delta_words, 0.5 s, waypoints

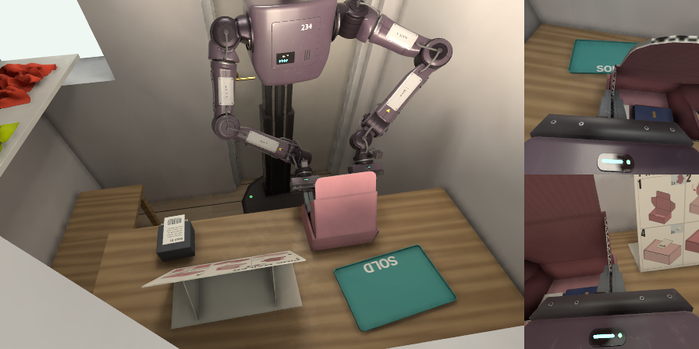R 143 823 546, 10 32 -94, -99 2 -10, 2. L 352 795 571, 11 63 -77, -99 -2 -16, 2. Base. Camera 946, -3 75 66, 100 4 0

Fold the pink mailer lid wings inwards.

R left 3 down 17 away 5 tipnear 10 ccw 1 close 2 L down 18 away 12 tipnear 9 cw 2 tipright 2 open 12 B500500500
